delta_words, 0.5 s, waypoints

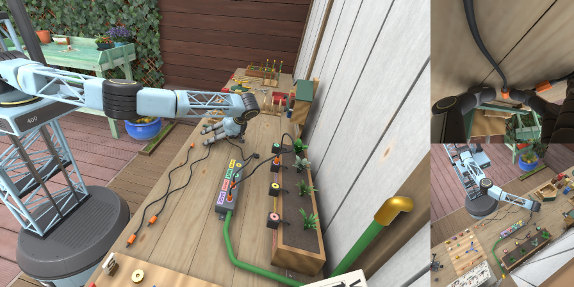R 89 580 909, -23 86 46, -94 -8 -32, 23, tips 0 -23 156, 30 125 156, 0 23 160, -30 125 157. Camera 586, 3 56 83, 100 -5 0

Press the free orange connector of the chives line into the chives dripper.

R down 4 tipaway 0 close 9t500503502i500499501m500494500r500500500
